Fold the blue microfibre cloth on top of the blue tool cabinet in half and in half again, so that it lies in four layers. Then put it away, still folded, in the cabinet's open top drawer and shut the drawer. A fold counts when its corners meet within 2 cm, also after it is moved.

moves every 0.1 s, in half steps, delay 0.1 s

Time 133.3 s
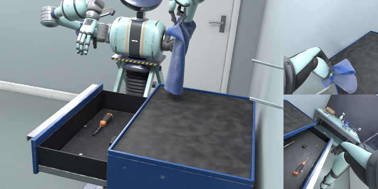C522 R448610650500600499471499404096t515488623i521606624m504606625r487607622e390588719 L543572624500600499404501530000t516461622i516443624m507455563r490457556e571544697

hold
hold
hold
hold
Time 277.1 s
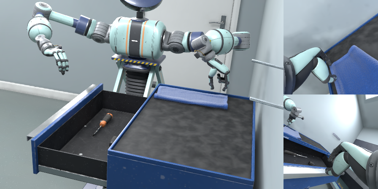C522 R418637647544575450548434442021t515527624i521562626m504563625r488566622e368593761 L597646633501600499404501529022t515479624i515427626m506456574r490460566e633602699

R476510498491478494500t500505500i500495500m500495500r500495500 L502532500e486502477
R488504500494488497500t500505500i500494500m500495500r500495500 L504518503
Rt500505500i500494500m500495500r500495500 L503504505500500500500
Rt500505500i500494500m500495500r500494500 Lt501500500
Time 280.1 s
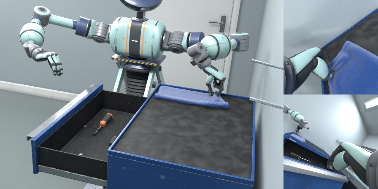C522 R414639646552571453552429452000t515541624i521551626m504550625r488551622e368596757 L593652633502600499404502527000t515464623i517442624m507455563r490458556e631603696

L493476505
L486452510t502489497
L477436512e472454477
L471428515e465432480
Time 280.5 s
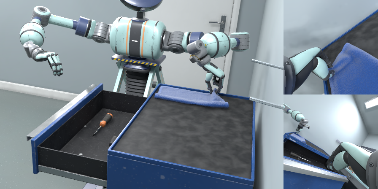C522 R414639646552571453552430452000t515541624i521551626m504550625r488551622e368596757 L592647634502600499404502527000t515464623i517442624m507455563r490457556e631601696

L458428521502500500500i502512496e457416480
L442434528t502489496e447412478
L427448534500500500500e438416473
L418462536498500498500t502488496i501513495e429424467
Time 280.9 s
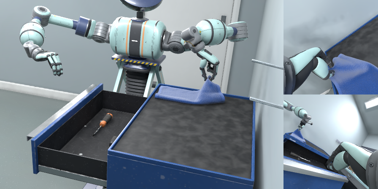C522 R414639646552571453553429452000t515541624i521551626m504550625r488551622e368596757 L582633637501600500404501528000t515463623i517442624m507455563r490457556e625587694

L412482535499500494500e418434457
L411500531499500494500e411446452
L420516526499500496500e415462450
L433526523498502498500e425476454
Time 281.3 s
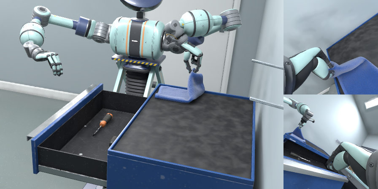C522 R414639646552571453552429452000t515541624i521551626m504550625r488551622e368596757 L562629644506600499404506527000t514463623i516442624m507455563r490457556e608572687

L448532519
L463532516
L480520511
L493506505
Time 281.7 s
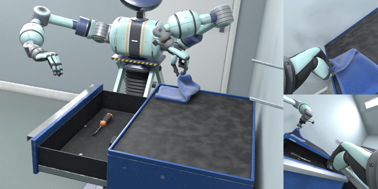C522 R414639646552571453552429452000t515541624i521551626m504550625r488551622e368596757 L553635647507600498404507528000t514463623i516442624m507455563r490457556e601570683

hold
hold
L493510505499500496500
L484524507497500491500
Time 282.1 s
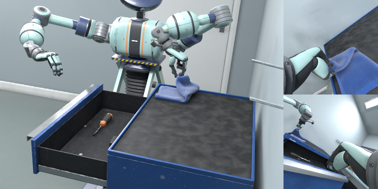C522 R414639646552571453552429452000t515541624i521551626m504550625r488551622e368596757 L552636647507600498404507528000t514463623i516442624m507455563r490457556e600570682

L478530508498498489500
L476530508496498489500
L478530508496500489500
L482526509497500491500t502489496
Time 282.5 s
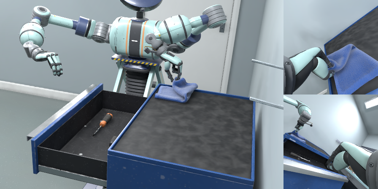C522 R414639646552571453552429452000t515541624i521551626m504550625r488551622e368596757 L547644648516599496405516527000t514463623i516442624m507455563r490457556e589569676

L490514508499500494500t502494498i501507498m500500502r500501502
L497504506t501505500i500497500m500501507r500503506
Lt501512501i499489501r500502506
Lt501512501i499488501m499501509r500502507
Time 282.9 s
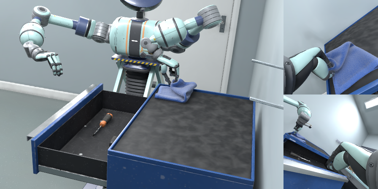C522 R414639646552571453552429452000t515541624i521551626m504550625r488551622e368596757 L546646649519598495406519527006t515468623i516439625m507456568r490459561e585570674

Lt500509501i499490501r500501506
Lt500503500i500497500
hold
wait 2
L500494502e487498496
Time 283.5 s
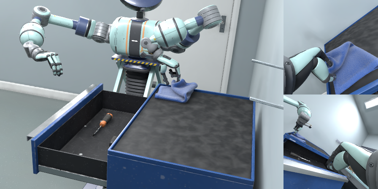C522 R414639646552571453552429452000t515541624i521551626m504550625r488551622e368596757 L546646649519598495406519527017t515476624i515431625m506457574r490460566e585570674

L500474502e481474513
L502450502i500501500e488464524
L510440502500502502500t500496500i500504500e506476523
L521444498502508502500
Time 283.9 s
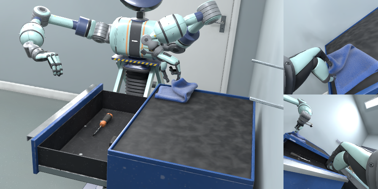C522 R414639646552571453552429452000t515541624i521551626m504550625r488551622e368596757 L545640649518598495406519527017t515476624i516431625m506457574r490460566e585564678

L537460488505518507500t500501501i499500500
L550476483506528509500t500496500i500505499r500500499
L560486480506534511500t500501500i500501500
L565488479506536511500t500497500i500502500
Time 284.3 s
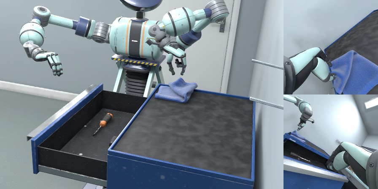C522 R414639646552571453552429452000t515541624i521551626m504550625r488551622e368596757 L552632646513599496409514539013t515474624i515434625m506457574r490460566e598564685

L565488479508536512500t501493498i501507498m500500498r500499498
L563488479508534512500t500499500i500501500m500500501r500500501e580576520
L552492483504528509500i499498500r500500501e561570513
L539494489503520507500e536554504
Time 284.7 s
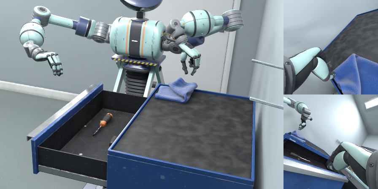C522 R414639646552571453552429452000t515541624i521551626m504550625r488551622e368596757 L565630641503600499422503562005t516468623i516439624m506457573r490460565e619578693

L521494496502512502500
Rt501503499i500497499
hold
L499498504500500500500
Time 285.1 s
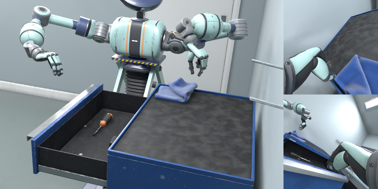C522 R414639646552571453553429452000t515541624i521551626m504550625r488551622e368596757 L570629639500600500428500569010t515471624i515435625m506457575r490460566e626587696

L502500502500498500500t500503500i500497500
Rt500504499 L501508504500486500500t500507500i500494500
L503514509500472500500t500509500i500491500
L500518512500464502500
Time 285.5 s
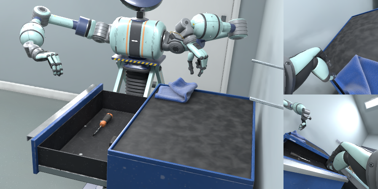C522 R414639646552571453553430452000t515541624i522551626m504550625r488551622e368596757 L570630640500600500425500566014t515474624i515432625m506457575r490460566e625586695

L500518510500464502500
L502520511500464500500
L504520511500464500500e465480471
L502524511498466500500
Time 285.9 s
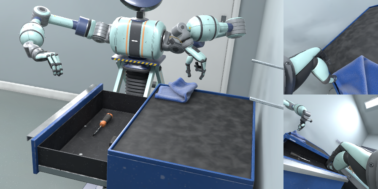C522 R414639646552571453552429452000t515541624i522551626m504550625r488551622e368596757 L570634641500600500411500545024t515480624i515426625m506457575r490460566e622584692

L501526508498472500500
L501532506500484500500
L503536505
L503538505
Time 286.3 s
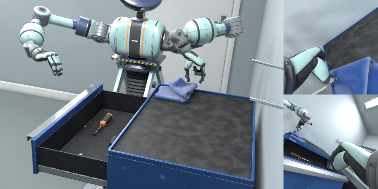C522 R414639646552571453552429452000t515541624i522551626m504550625r488551622e368596757 L570640642500600500403500526024t515480624i515425625m506457575r490460566e619583689

L501534504
L500520502
hold
hold
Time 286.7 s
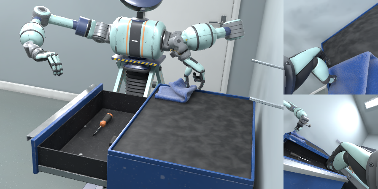C522 R414639646552571453552429452000t515541624i522551626m504550625r488551622e368596757 L570647642500600500403500526024t515480624i515425625m506457575r490460566e619586687

hold
Lt500497500i500502500
L501498504i500504500
hold
Lt500497500i500501500m500500499
Lt500492499i500506499m500500498r500500498
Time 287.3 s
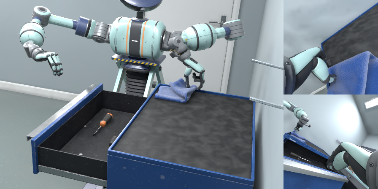C522 R414639646552571453552429452000t515541624i522551626m504550625r488551622e368596757 L570647642500600500403500526020t515478624i515428625m506457575r490460566e619586687

Lt500499500i500501500m500499500r500499500
Lt500496499i500505499m500499500r500500499
Lt501492498i501508498m500500497r500500497
Lt501486497i502514497r500500497
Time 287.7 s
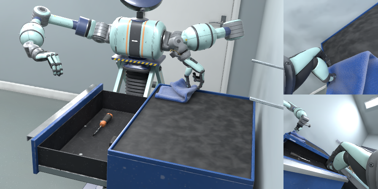C522 R414639646552571453552429452000t515541624i522551626m504550625r488551622e368596757 L570647642500600500403500526015t515474624i516432624m506456574r490460565e619586687

Lt501487497i502512497m500500497r500500497
Lt501490498i501509498m500500497r500500497
Lt500493498i500507498m500500497
Lt500493498m500500497r500500497
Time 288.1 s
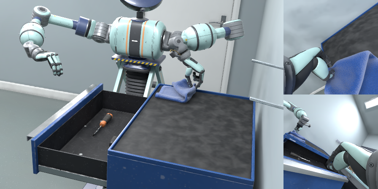C522 R414639646552571453552429452000t515541624i522551626m504550625r488551622e368596757 L570647642500600500403500526000t516463621i517443622m506456570r490460561e619586687

Lt501492498i501507498m500500497r500499497
Lt501492498i501508498m500500497
Lt501491498m500500497r500499498
Lt501491497i501509497m500499498r500499498
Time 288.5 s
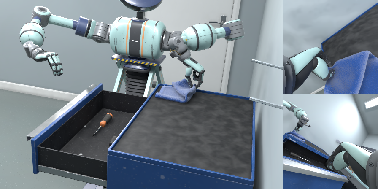C522 R414639646552571453552429452000t515541624i522551626m504550625r488551622e368596757 L570647642500600500403500526000t516462622i517444623m506456565r490459558e619586687

Lt501490497i502510497m500499498
Lt501490497r500499499
Lm500499499
Lt501488496i501511496
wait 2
L500484502
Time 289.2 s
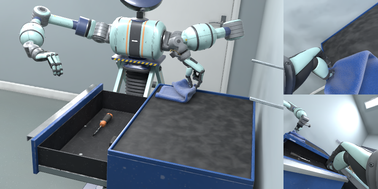C522 R414639646552571453552429452000t515541624i522551626m504550625r488551622e368596757 L570647642500600500403500526000t515462623i516444624m506455563r490457556e619586687

L496470501
L492462501500496500500
L490462498500492500500e468470486
L488464498500490500500
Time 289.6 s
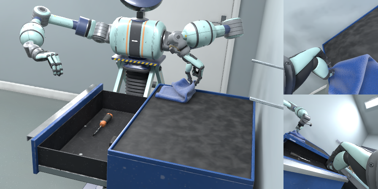C522 R414639646552571453552429452000t515541624i522551626m504550625r488551622e368596757 L569641642500600500403500524000t515462623i516444624m506455563r490457556e618584687

L488470498500492500500
L494482499500494500500
hold
hold
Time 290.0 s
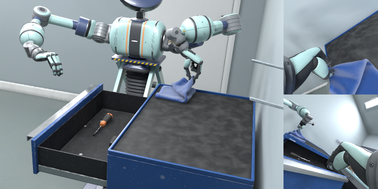C522 R414639646552571453552429452000t515541624i522551626m504550625r488551622e368596757 L567636641500600500402500519000t515462623i516444624m506455563r490457556e614579687

L501498504
L499494504
L486480499500494500500
L472466495500488498500
L461460489499484496500
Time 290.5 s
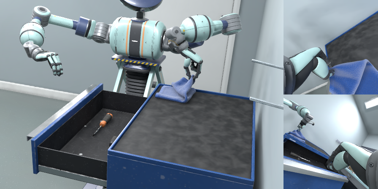C522 R414639646552571453553430452000t515541624i522551626m504550625r488551622e368596757 L566635641500600500402500517000t515462623i516444624m506455563r490457556e613578686

L454462486499482494500e417454467
L448472483499478492500i502512496e401454464
L445484478499478492500e391464462
L443498476500478490500e390480458
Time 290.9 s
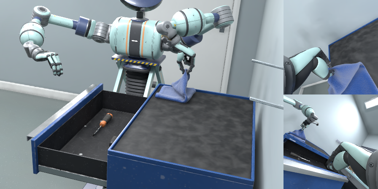C522 R414639646552571453553429452000t515541624i522551626m504550625r488551622e368595757 L557627637505600500400505504000t515462623i516444624m506455563r490457556e599569682

L446504474499480492500t502487496e392492458
L449508477499482492500e397500461
L457508480499486494500i502512495e408506469
L475502490499492496500t502487495i502513495
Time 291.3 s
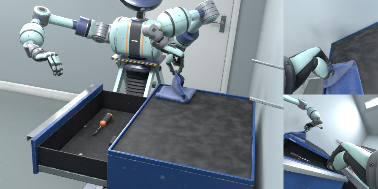C522 R414639646552571453552429452000t515541624i522551626m504550625r488551622e368596757 L545628631512599502401512489000t514462623i516444624m506455563r490457556e580565676

L492500499
L501498504
hold
hold
